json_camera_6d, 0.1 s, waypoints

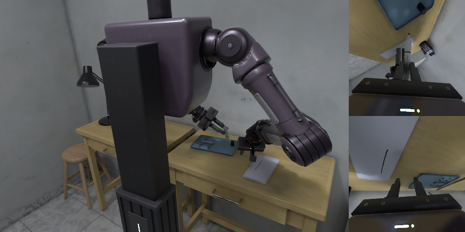R 343 175 1125, 6 52 85, -99 -6 10, 36. L 241 69 1145, 81 58 -10, 57 -75 33, 17. Base. Camera 656, -7 -93 -37
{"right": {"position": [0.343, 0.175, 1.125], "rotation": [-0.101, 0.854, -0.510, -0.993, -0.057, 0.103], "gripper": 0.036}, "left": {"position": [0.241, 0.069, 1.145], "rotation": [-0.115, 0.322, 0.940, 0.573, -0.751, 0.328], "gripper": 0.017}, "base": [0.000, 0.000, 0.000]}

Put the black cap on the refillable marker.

{"right": {"position": [0.334, 0.148, 1.172], "rotation": [-0.001, 0.849, -0.528, -1.000, 0.010, 0.017], "gripper": 0.036}, "left": {"position": [0.199, 0.084, 1.167], "rotation": [-0.033, 0.188, 0.982, 0.593, -0.787, 0.171], "gripper": 0.000}, "base": [0.000, 0.000, 0.000]}
